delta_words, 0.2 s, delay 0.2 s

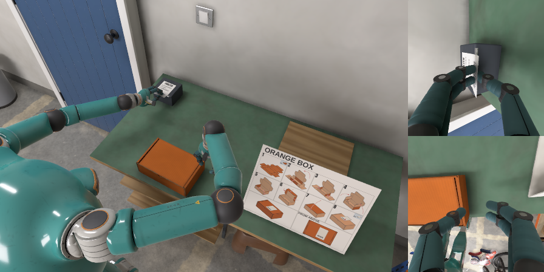R 22 1010 640, -7 100 3, 86 8 -51, 36, tips 0 -27 145, 12 26 146, -12 26 146. L -222 1076 1113, 55 46 70, -24 89 -39, 0, tips 0 7 145, 12 -8 146, -12 -8 146. Base. Camera 1161, 1 79 62, 100 -1 0

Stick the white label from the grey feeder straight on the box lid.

R up 1 near 1 tipaway 0 open 1t500500500i500500500m500500500 L left 4 up 35 near 7 tipaway 0t500482490i500516492m500516492 B500500500
